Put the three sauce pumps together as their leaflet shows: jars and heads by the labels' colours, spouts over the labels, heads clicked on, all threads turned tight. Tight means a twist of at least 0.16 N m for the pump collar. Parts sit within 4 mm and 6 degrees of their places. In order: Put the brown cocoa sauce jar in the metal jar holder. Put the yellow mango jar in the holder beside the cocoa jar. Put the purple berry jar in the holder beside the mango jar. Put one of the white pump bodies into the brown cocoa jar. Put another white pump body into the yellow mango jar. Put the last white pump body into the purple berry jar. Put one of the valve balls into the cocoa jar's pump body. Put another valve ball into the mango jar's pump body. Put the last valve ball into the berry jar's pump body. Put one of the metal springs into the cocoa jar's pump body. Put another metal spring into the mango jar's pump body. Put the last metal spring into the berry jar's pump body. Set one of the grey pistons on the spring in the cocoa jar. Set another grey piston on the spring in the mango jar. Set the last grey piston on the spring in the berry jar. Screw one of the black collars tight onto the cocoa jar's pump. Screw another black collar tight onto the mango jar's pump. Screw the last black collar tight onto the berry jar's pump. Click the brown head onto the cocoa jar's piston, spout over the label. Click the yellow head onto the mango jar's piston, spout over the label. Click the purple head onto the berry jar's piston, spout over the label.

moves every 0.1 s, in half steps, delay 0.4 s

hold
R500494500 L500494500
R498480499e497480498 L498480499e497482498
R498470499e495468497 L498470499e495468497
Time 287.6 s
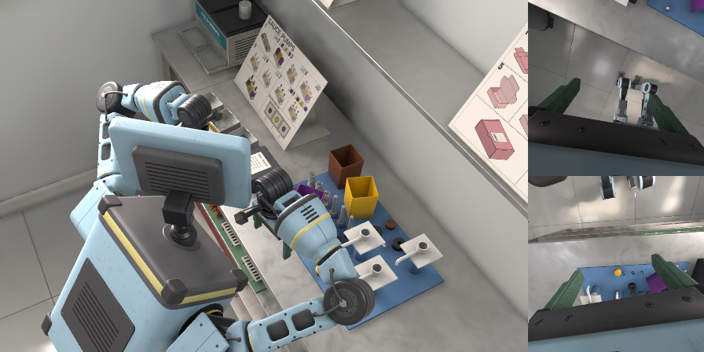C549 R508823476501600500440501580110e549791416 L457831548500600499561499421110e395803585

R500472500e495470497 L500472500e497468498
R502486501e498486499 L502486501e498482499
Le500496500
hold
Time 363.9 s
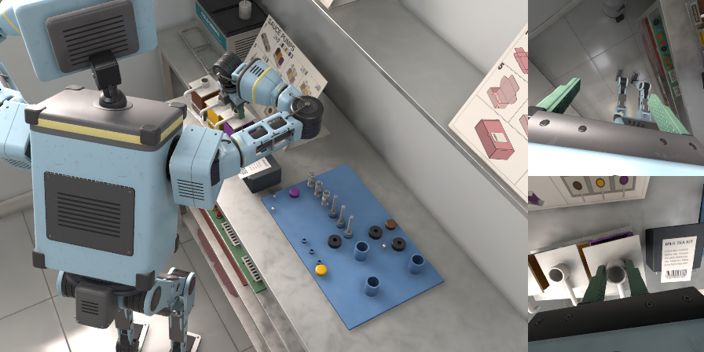C549 R483849623513599509557500418031e533800567 L358793621500600500598500478110e291775612

R501526498
R500522500
R500514500
hold
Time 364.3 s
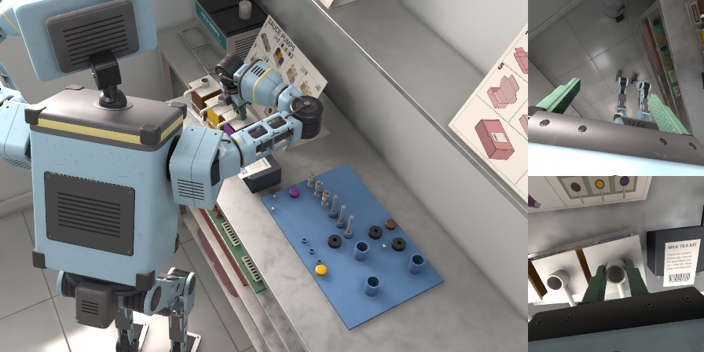C549 R484853624513599508556499417031e532800567 L359793621500600500598500478110e291775612

hold
hold
R500500500500500500512
hold
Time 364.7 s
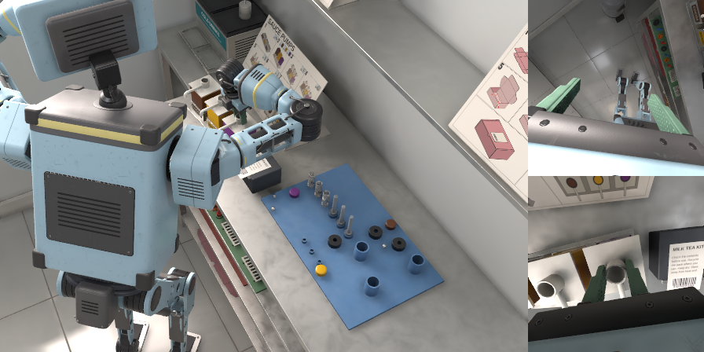C549 R484857624513599508556499417031e532802567 L358793621500600500598500478110e291775612

hold
hold
hold
hold
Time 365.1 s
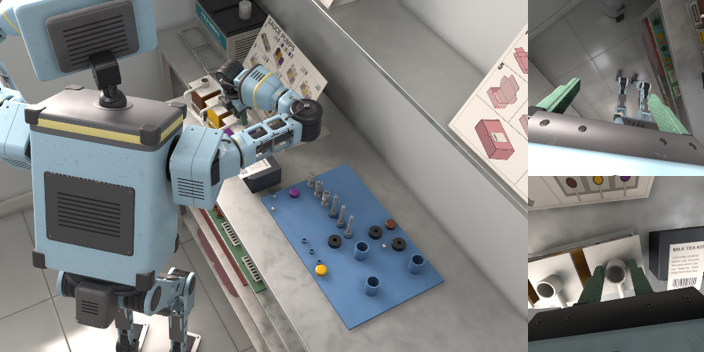C549 R484857624513599508556499417044e532802567 L358793621500600500598500478110e291775612

R499470502
R500444500
R505436489500496500500
R513446473497490501500
R524468453494482501500
R531492434493476503500
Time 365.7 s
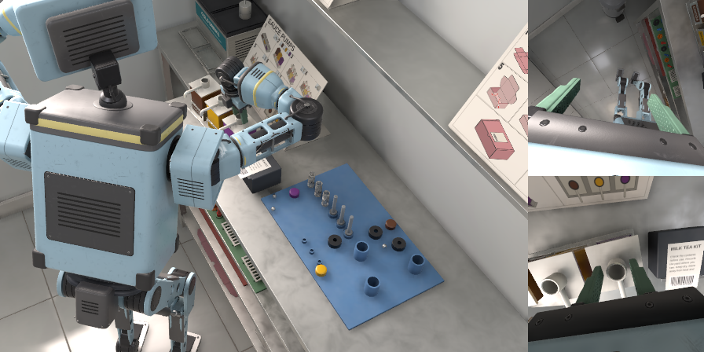C549 R484853625513599508556500417043e532801567 L359793621500600500598500478110e291775612

R536512423493472503500
R538524417492468504488
R539534416492468504500
R538540417494468506500
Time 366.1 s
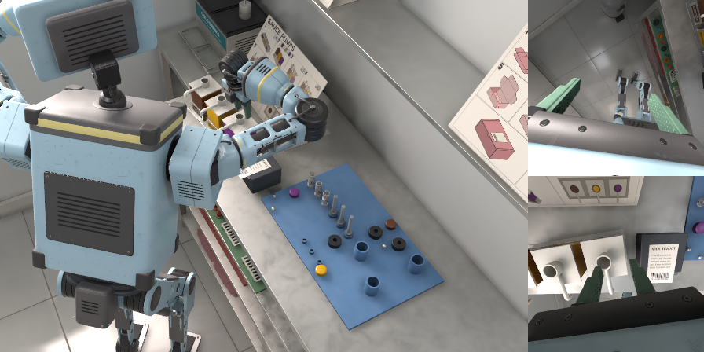C549 R488844617511599507564498424043e536797562 L358793621500600500598500478110e291775612

R538544417495468504500
R539546416495468504500
R539546416494468506500
R538548417494470506500
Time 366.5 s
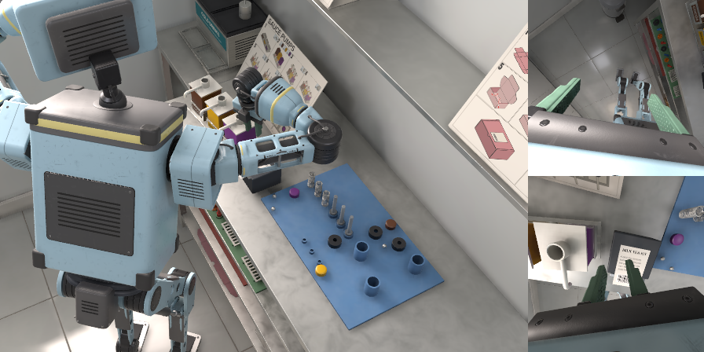C549 R497850599507600505581497441031e543799543 L358793621500600500598500478110e291775612

R537552419495470504500
R534556424497470505500
R525556444498478503500
R517556468499488502500
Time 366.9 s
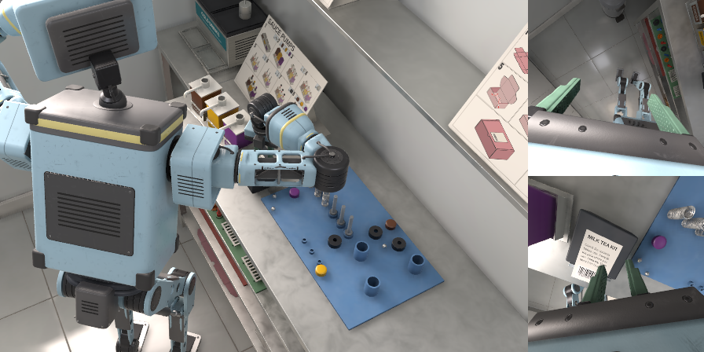C549 R505860581503600502593498462031e546801519 L358793621500600500598500478110e291775612

R507554486
R501548496
R500530500500500500500
R500510500
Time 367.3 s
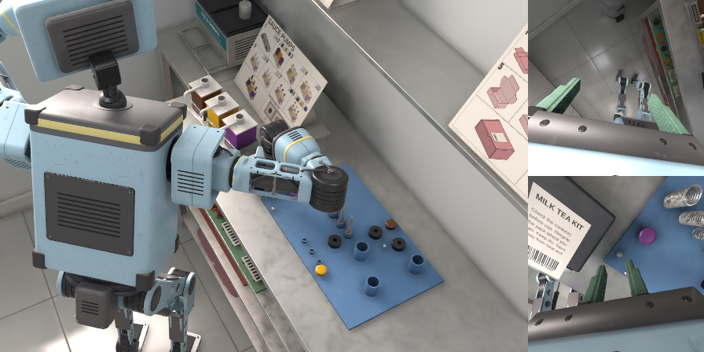C549 R512872567500600500598500480031e544798500 L358793620500600500598500478110e291775612

hold
hold
R505516503500498500500
R507534504500496500500
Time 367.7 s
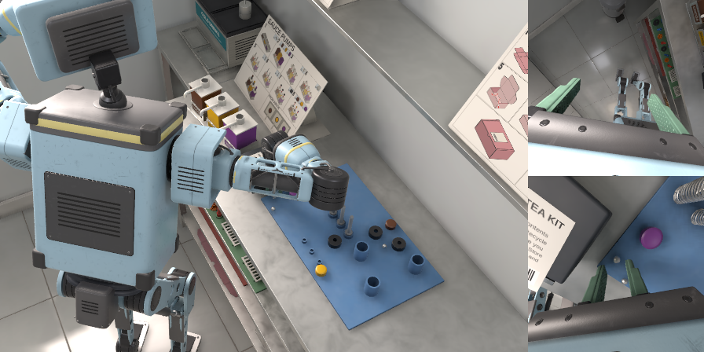C549 R513881566500600500598500481031e544799501 L358793621500600500598500478110e291775612

R506538502
R503530502
R500516500
hold
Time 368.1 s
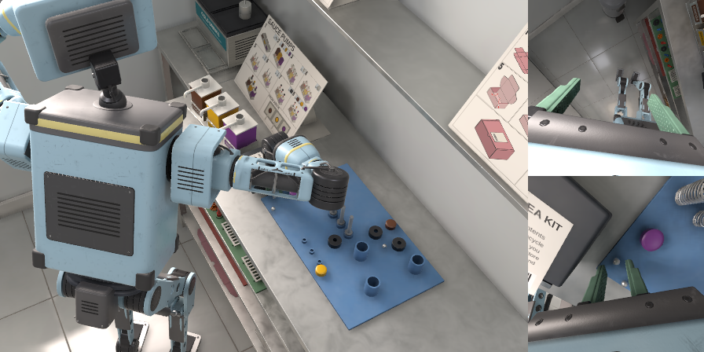C549 R513883566500600500598500482031e544799502 L358793621500600500598500478110e291775612

hold
R500500500500500500469
hold
hold
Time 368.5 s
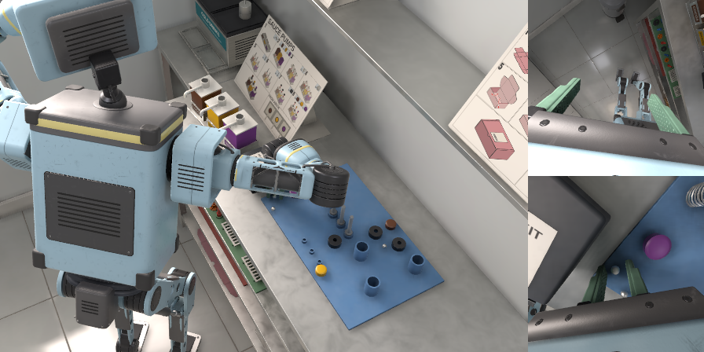C549 R514889566500600500599500483031e545801505 L358793621500600500598500478110e291775612

hold
hold
hold
R500472500
R501442503
